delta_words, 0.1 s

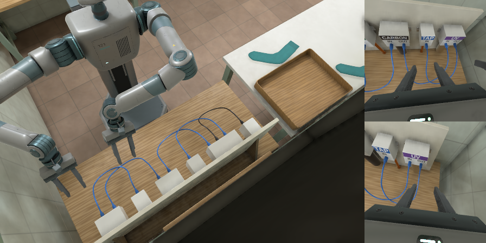R -426 1096 144, 25 84 -48, -83 -7 -56, 60. L -220 1097 284, 13 81 -56, -80 -24 -54, 60. Base. Camera 1396, 3 92 39, 100 -3 0

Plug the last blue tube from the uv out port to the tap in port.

done
